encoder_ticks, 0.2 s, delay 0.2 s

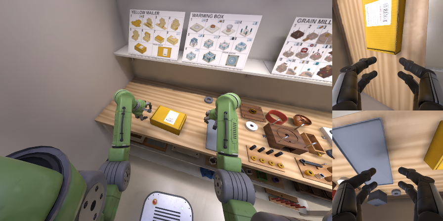R joints -2 -16 85 50 37 -124 -31, 571 -208 159, 33 -9 -94, 27 96 0, 49, tips 19 -33 147, 18 32 147, -18 33 147, -18 -33 147. L joints 11 -27 88 58 50 -113 14, 568 233 168, 48 -14 -87, -83 24 -50, 49, tips 18 33 147, 18 -33 147, -18 -32 146, -18 33 147. Torso joints 741. Base. Head 10 48. Camera 111 14 726, 66 12 -75, 18 -98 0
2028,1863,3020,2615,2474,632,1696,49,19,-33,147,18,32,147,-18,33,147,-18,-33,147,2171,1741,3050,2713,2615,767,2205,49,18,33,147,18,-33,147,-18,-32,146,-18,33,147,741,0,0,2048,2163,2595

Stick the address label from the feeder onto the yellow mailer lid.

2029,1865,3018,2615,2472,635,1694,49,19,-33,147,18,32,147,-18,33,147,-18,-33,147,2172,1737,3053,2716,2617,764,2206,49,18,33,147,18,-33,147,-18,-32,146,-18,33,146,741,0,0,2048,2163,2595
